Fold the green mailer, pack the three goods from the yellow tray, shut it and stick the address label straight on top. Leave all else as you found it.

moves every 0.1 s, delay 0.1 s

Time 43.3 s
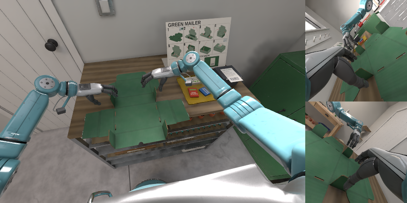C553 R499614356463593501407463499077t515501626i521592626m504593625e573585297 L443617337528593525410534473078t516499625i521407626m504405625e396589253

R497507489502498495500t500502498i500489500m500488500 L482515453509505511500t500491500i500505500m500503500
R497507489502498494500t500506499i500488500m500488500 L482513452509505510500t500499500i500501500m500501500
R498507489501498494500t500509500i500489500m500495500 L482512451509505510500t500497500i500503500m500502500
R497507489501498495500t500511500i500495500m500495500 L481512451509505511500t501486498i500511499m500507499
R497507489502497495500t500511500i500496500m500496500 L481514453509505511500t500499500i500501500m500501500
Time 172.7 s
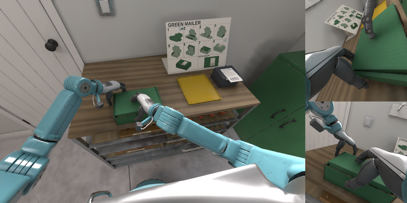C553 R479617324449584516481471594076t515502624i521592626m504594625e575606269 L454623348501599513438511422084t515502624i522404626m505404625e411594259

R500509499 Li500502500
R500506499m499496500
hold
Rm499495500
hold
R500497500 Li500501500
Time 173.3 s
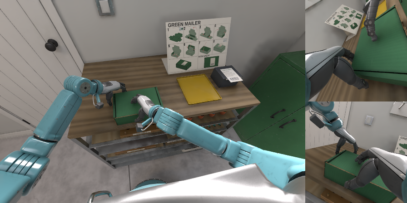C553 R479619324449584516480471594076t515502624i521592626m504594625e575606268 L454623348501599513438511422083t515502624i521405625m505404625e411594259

R500485500m500494500e498496510
R509476506501502501500t500506500i500495500m500495500e505494510
R525477518504506503500t500512500i500490500m501493500e517493504
R538482526506509504500t500512500i500489500m501489500e527493496 L500498502i501500500
R544486528508509504500t500512500i500489500m500488500e531492492 L499496505
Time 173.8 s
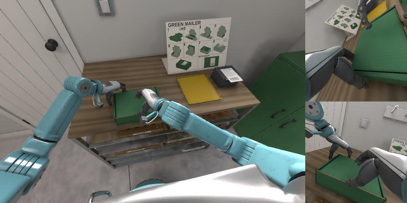C553 R486610328448583521486468594060t515510624i521585626m504584626e578604271 L454623348501599513438511422083t515502624i521405625m505404625e411594259

R545489526509509503500t500510500i500488500m500488500e532491490 L498491506499499499500t500506500i500493500m500495500
R546491524508508502500t500509500i500490500m500494500 L498486503498498497500t501508499i499491500m500491500
R547492523508507501500t500502500m500495500 L499483499497497495500i499493499
R548494522508507500500t500502500 L500484495497497493500
R549495520509507500500i500497500 L502487492497496493500
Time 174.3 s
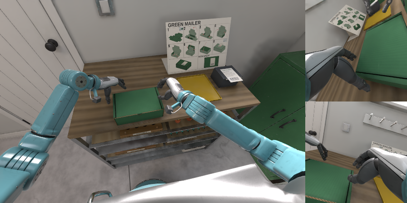C553 R510605342449576540501454589034t515522624i521570626m504571626e594599266 L453617349506599510441512420096t515510624i521397625m504395625e411592262

R550496519509506499500t500509499i500493499m500497499e529485484 L504489488497496493500t500501500
R550497517508506499500t500501500i500499500m500499500e527484484 L505491487498496494500
R550497517508506498500t500500501i500502500e523485483 L507493486498496495500
R551498515508505497500t500498500m500501500e519487481 L507493486499495495500
R551498514509505497500i500502500e516490480 L508493485499495495500
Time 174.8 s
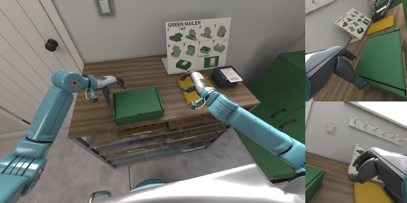C553 R537602352456570556509441580029t515524625i521568625m504569625e609591257 L456612342517598507448515416096t515511623i521398625m504395625e410594258

R551498513509505497500e512493480 L508493485498496495500
R551498513508504496500e508496480 L508493486498497495500
R552498512508504496500e504499480 L508492487498496495500
R552499510508504495500 L508492486498496495500
R552500508508504494500 L508492486498496494500
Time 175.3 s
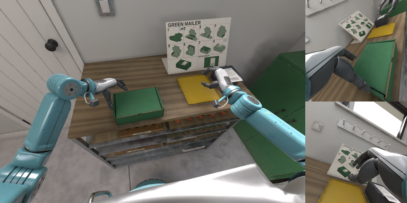C553 R565601359464563569510429570030t515524624i521569625m504569625e615587247 L461608334525597506457516411096t515511623i521398625m504395625e410598253

R553500507509503494500 L508493486498496494500
R553500507509503494500 L508494486498496494500
R553502506508502493500 L508496485498496494500
R553503504508502492500 L506497489498497495500
R553505502509502492500 L503498495
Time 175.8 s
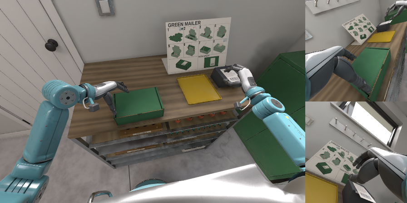C553 R593601362475555579503419558030t515524624i521569625m504569625e611592240 L465604327535594505465518408096t515511623i521398625m504395625e412601248

R552507501509501491500
R551510499509501491500 L500500500500500500500
R540509498507500493500
R519505499503500496500
L500501500
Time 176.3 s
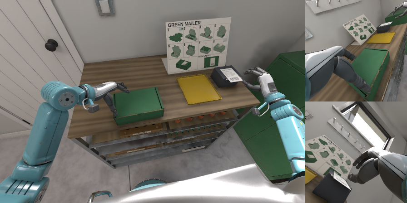C553 R618604362483546587492411546030t515524624i521569625m504569625e604597245 L466604326536593504466518408096t515511623i521398625m504395625e412602247

hold
R500500500
hold
hold
L501500500
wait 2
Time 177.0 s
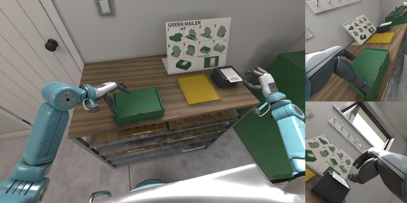C553 R618604362483547587491412546030t515524624i521569625m504569625e604597245 L466604326536593504466517408096t515511623i521398625m504395625e412602247

hold
R499512503t500502500i500498500
R499524506t500506499i500496499m500498499
R499529509t500501500i500499500m500499500e484509519
R498526511i500501500
R496519513
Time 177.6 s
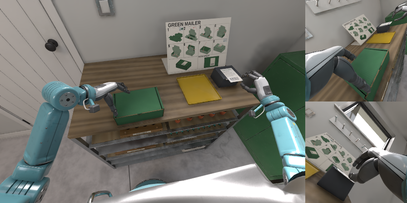C553 R618612364483547587491412546025t515528624i521567625m504568625e600599250 L466604326536593504466518408096t515511623i521398625m504395625e412602247

R496510514
R497504515
R498501514
R499500509
hold
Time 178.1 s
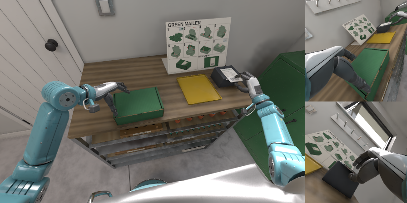C553 R616618372483547587491412546027t515526624i521568625m504568625e597599260 L466604326536593504466518408096t515511623i521398625m504395625e412602247

R500500500
Rt500501500i500498500m500498500
Rt500504500i500496500m500495500
Ri500496500
Ri500496500m500495500
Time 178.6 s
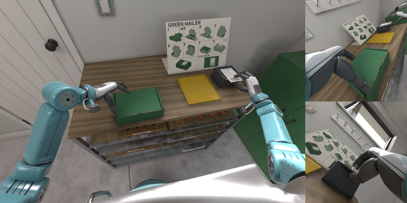C553 R616617373483547587491412546022t515528624i521566625m504565625e597599261 L466604326536593504466518408096t515511623i521398625m504395625e412602247

Rt500503500i500496500m500495500
Ri500496500m500495500
Rt500503500i500495500m500495500
Rt500503500i500495500m500495500
Rt500503500i500495500m500495500
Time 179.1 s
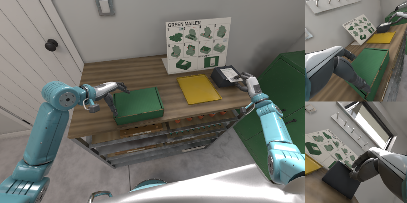C553 R616617373483547587491412546011t515532624i521559625m504557625e597599261 L466604326536593504466518408096t515511623i521398625m504395625e412602247

Rt500503500i500495500m500495500
Rt500503500i500495500m500495500
Rt500504500i500495500m500497500
Rm500500499
Rt500505500i500499499m500500499
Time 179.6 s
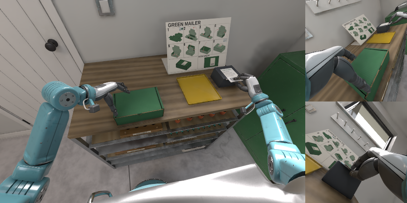C553 R616617372483547587491412546002t515535624i521552626m504552626e597599261 L466604326536593504466518408096t515511623i521398625m504395625e412602247

Rt500507498i499494498m500495498
Rt502520492i498485493m501491496
Rt504530485i497477489m501487494
Rt504532483i498476487m501486493
hold
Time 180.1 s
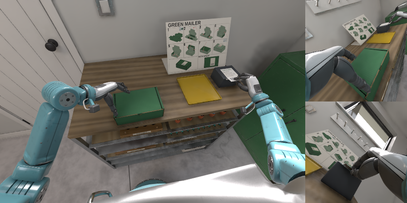C553 R616617373483546587491411545000t515540624i521550625m503551625e597599261 L466604326536593504466518408096t515511623i521398625m504395625e413602247

Rt504530484
hold
Rm498487492
Ri497478488
R499503500
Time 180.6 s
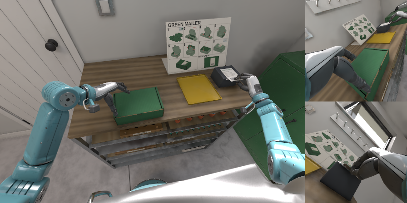C553 R616616373483546587491411545000t516540623i521550625m508551625e597599261 L466604326536593504466518408096t515511623i521398625m504395625e412602247

R499499500
R499492501
R499485502
R499478503
R499474504
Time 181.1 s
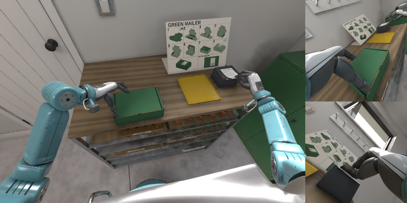C553 R616612373483547587491412546000t516541623i521550625m508550625e598598259 L466604326536593504466517408096t515511623i521398625m504395625e412602247

R498471505m497486492
R499470505
R496470504
R478475504497500500500t505528485m500487493
R457481504495501500500
